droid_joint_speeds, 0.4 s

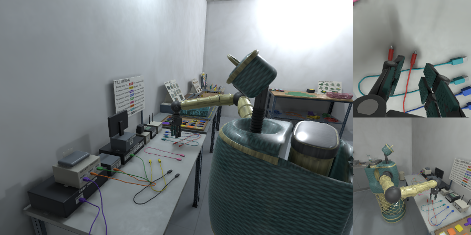R joints 118 60 58 104 -78 -80 -39, 723 -385 882, -1 0 -100, 98 -21 -1, 40. Torso joints 520. Base. Camera -106 699 1474, 58 -76 -31, -79 -61 2

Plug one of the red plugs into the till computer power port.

[-0.05, 0.03, -0.06, 0.00, -0.05, 0.10, -0.06, 0.64, 0.000, 0.000, 0.000, 0.000]
